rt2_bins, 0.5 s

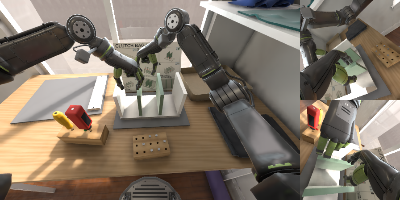R 548 15 236, -1 0 -100, 31 95 -1, 46, tips 15 17 124, 24 77 126, 6 78 125, -9 41 66, -21 39 60. L 447 79 234, 0 0 -100, -11 99 0, 45, tips 15 -17 125, 24 -77 125, 6 -77 125, -10 -40 66, -21 -39 59. Base. Head 0 47. Camera 105 -3 524, 68 0 -74, 0 -100 0

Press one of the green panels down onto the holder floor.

0 128 128 128 128 128 128 134 128 128 128 128 128 128 128 128 128 128 128 128 128 128 128 128 128 128 128 128 128 134 128 128 128 128 128 128 128 128 128 128 128 128 128 128 128 154 92 148 128 128
